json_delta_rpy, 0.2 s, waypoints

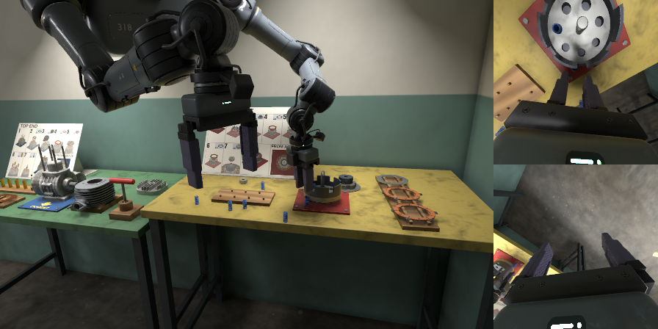R 603 -45 275, 2 3 -100, 15 -99 -3, 94. L 330 345 78, 0 10 -99, 100 0 0, 30. Base. Camera 1041 -244 431, -84 46 -29, 49 87 -4

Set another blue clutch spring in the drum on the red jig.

{"right": {"position": {"x": 0.0, "y": -0.1, "z": 0.0}}, "left": {"position": {"x": -2.5, "y": 2.6, "z": -8.0}, "rotation": {"roll": 0.0, "pitch": 0.0, "yaw": 2.5}, "grip": 0.22}}
